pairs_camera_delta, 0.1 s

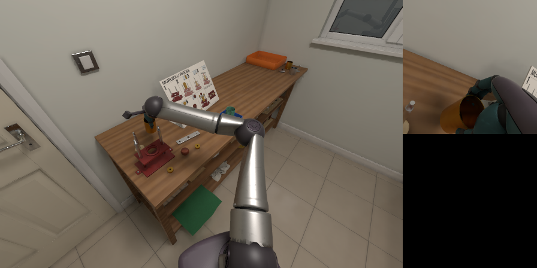R -259 -63 798, -13 58 81, -43 -77 48, 48, tips 15 15 124, 24 78 125, 6 77 125, -10 42 56, -22 42 51. Base. Camera 649, 0 -73 -68

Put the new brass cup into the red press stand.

position x=+11 y=+19 z=-57 rotation rx=-1.0 ry=+6.0 rz=+9.0 grip=-15 thumb thumb_x=+3 thumb_y=+33 thumb_z=-8 index index_x=-2 index_y=-16 index_z=-3 middle middle_x=+1 middle_y=-16 middle_z=-4 ring ring_x=+0 ring_y=+0 ring_z=+0 little little_x=+0 little_y=+0 little_z=+0 | base forward=+0 left=+0 turn_left=+0.0
